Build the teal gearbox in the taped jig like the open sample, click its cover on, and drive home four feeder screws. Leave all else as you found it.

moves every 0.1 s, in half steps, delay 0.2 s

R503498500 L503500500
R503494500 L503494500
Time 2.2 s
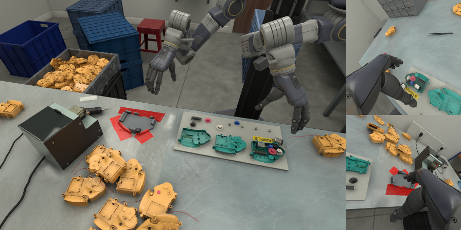C546 R493623412501600490439493421096t515488623i521606624m504606625r487607622l472604602e516631490 L577610355489599500431492572096t515512623i521394624m504394625r487393622l472396602e581595442

R503482500e500484500 L503482500e500484497
R503468500e501468502 L503468500e500468500
R503454500e499458498 L503456500e499456498
R503446500e494452495 L504448502e499452496
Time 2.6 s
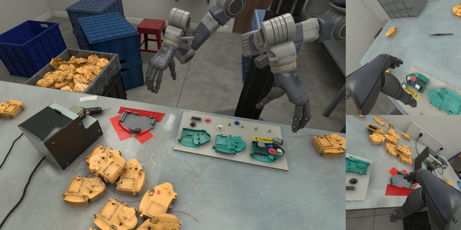C546 R493620412502600490439493421096t515488623i521606624m504606625r487607622l472604602e515629489 L577607355489599500431492572096t515512623i521394624m504394625r487393622l472396602e581594441

R503448500e495452496 L503448500e499454496
R503456500e500458500 L503458500e500458497
R503460500e503460500 L503460500e500460500
R503456500e500458500 L503458500e499458498
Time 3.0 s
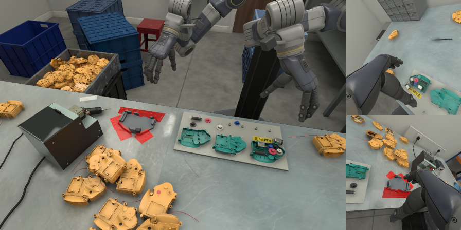C546 R493609412502600490439493421096t515488623i521606624m504606625r487607622l472604602e514619489 L577596355489599500431492572096t515512623i521394624m504394625r487393622l472396602e581583441

R503456500e499458498 L503456500e500458497
R503458500e500460500 L503458500e500460497
R503466500e505464504 L503466500e500464500
R501480502e508476504 L503480500e501474502
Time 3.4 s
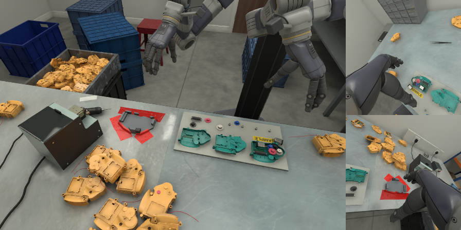C546 R493600412502600490439493421096t515488623i521606624m504606625r487607622l472604602e514609489 L577587355489599500431492572096t515512623i521394624m504394625r487393622l472396602e581574441

Re505490504
R503498500
hold
hold
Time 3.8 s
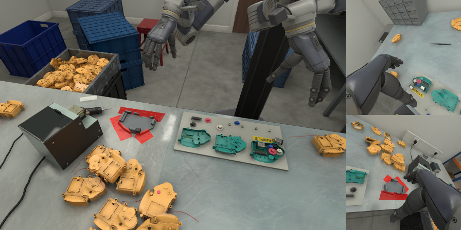C546 R493596412502600491439493421096t515488623i521606624m504606625r487607622l472604602e516604490 L577584355489599500430492571096t515512623i521394624m504394625r487393622l472396602e581569442

hold
B500499501
B501494503
B501486505
B502479509
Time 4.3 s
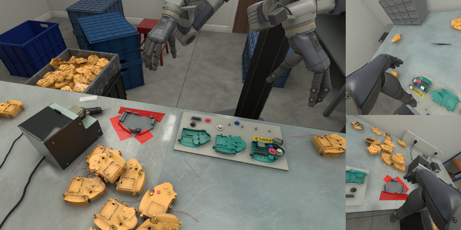C546 R493596412502600491439493421096t515488623i521606624m504606625r487607622l472604602e516604490 L577584355489599500430492571096t515512623i521394624m504394625r487393622l472396602e581569442

R496500505 L496498505 B503472512
B504465515
B504459517
B505454519
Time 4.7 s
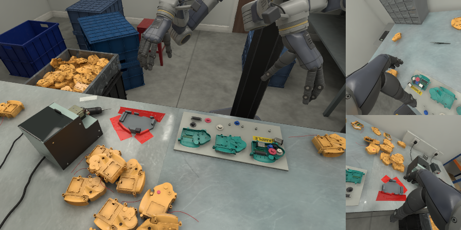C546 R488596412502600491441493420096t515488623i521606624m504606625r487607622l472604602e508604491 L573584358489599500429492570096t515512623i521394624m504394625r487393622l472396602e574569444

B505449521
B506445524
B507442525
B507439526
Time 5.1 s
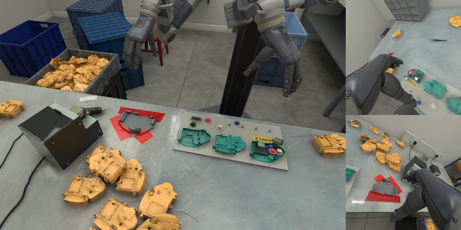C546 R474596414502600491445493416096t515488623i521606624m504606625r487607622l472604602e489604493 L563584364489599499425492565096t515512623i521394624m504394625r487393622l472396602e559569451

B507437526
B507436527
B507436527
B507438527
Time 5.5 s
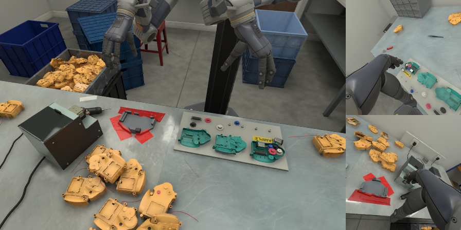C546 R455596414503600491452493412096t515488623i521606624m504606625r487607622l472604602e465604495 L548584372489599498420492559096t515512623i521394624m504394625r487393622l472396602e537569458

B507440526
B507442525
B506445523
B506449521
